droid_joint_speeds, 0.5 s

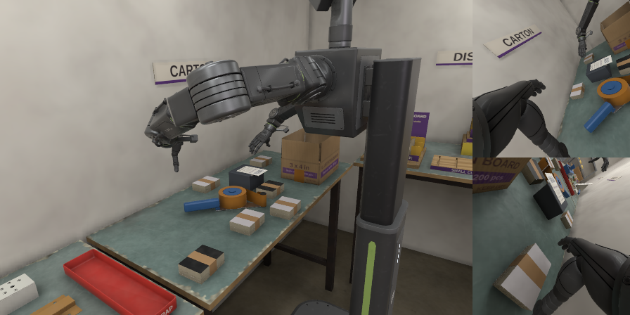R joints 67 53 -99 53 142 -51 -121, 563 -376 75, 31 -4 -95, 5 100 -3, 81, tips 13 -31 89, 18 110 90, 3 111 91, -10 111 88, -26 105 69. L joints 56 94 -76 116 138 -27 -67, 434 313 250, 22 -26 -94, -60 72 -35, 81, tips 12 29 91, 18 -107 92, 3 -108 94, -11 -108 90, -25 -103 72. Torso joints 819. Base. Camera -259 926 531, 58 -76 -30, -80 -59 -4

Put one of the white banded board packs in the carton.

[-0.11, -0.09, 0.08, -0.18, 0.03, -0.04, -0.11, 0.00, 0.000, 0.000, 0.000, 0.000, 0.000, 0.000, 0.000, 0.000, 0.000, 0.000, 0.000, 0.000, 0.000, 0.000, 0.000, 0.00, 0.00, 0.00, 0.00, 0.00, 0.00, 0.00, 0.00, 0.000, 0.000, 0.000, 0.000, 0.000, 0.000, 0.000, 0.000, 0.000, 0.000, 0.000, 0.000, 0.000, 0.000, 0.000, 0.000, 0.000, 0.000, 0.000]
